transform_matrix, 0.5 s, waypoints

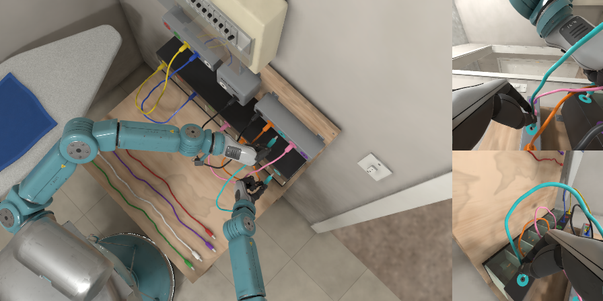R 653 -173 129, 78 -25 -57, 9 95 -29, 0, tips 14 38 125, 16 54 126, 6 44 68. L 712 -115 268, 76 -24 -61, -5 90 -42, 0, tips 14 -38 125, 16 -54 126, 7 -45 63. Base. Camera 419 -250 1486, 17 17 -97, 71 -71 0
right matrix: -0.615 0.093 0.783 0.653 -0.177 0.952 -0.252 -0.173 -0.768 -0.293 -0.569 0.129; gripper: 0.000; thumb: 0.014 0.038 0.125; index: 0.016 0.054 0.126; middle: 0.006 0.044 0.068
left matrix: -0.649 -0.053 0.759 0.712 -0.354 0.904 -0.239 -0.115 -0.674 -0.423 -0.606 0.268; gripper: 0.000; thumb: 0.014 -0.038 0.125; index: 0.016 -0.054 0.126; middle: 0.007 -0.045 0.063
base: 0.000 0.000 0.000

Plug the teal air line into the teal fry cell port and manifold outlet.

right matrix: -0.617 0.102 0.781 0.666 -0.170 0.951 -0.258 -0.178 -0.769 -0.291 -0.569 0.128; gripper: 0.001; thumb: 0.016 0.049 0.122; index: 0.018 0.043 0.123
left matrix: -0.649 -0.062 0.759 0.726 -0.359 0.904 -0.233 -0.120 -0.671 -0.423 -0.608 0.272; gripper: 0.001; thumb: 0.016 -0.052 0.121; index: 0.019 -0.039 0.121
base: 0.000 0.001 0.000
